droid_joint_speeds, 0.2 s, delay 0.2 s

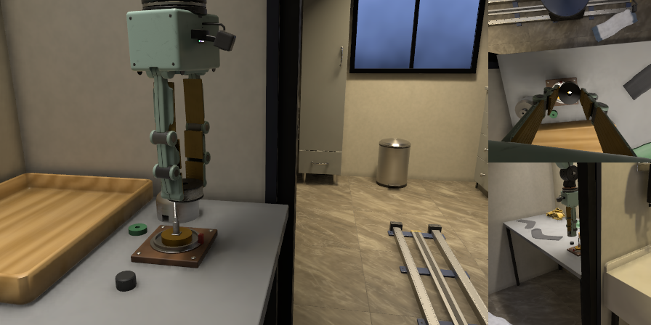R joints 2 50 105 1 26 10, 790 -27 918, -1 1 -100, 22 98 0, 56. Torso joints 246. Base. Camera 579 557 1108, 19 -95 -26, -98 -20 -1

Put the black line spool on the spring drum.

[0.03, 0.07, -0.05, 0.00, -0.02, -0.03, 0.73, 0.000, 0.000, 0.000, 0.00]
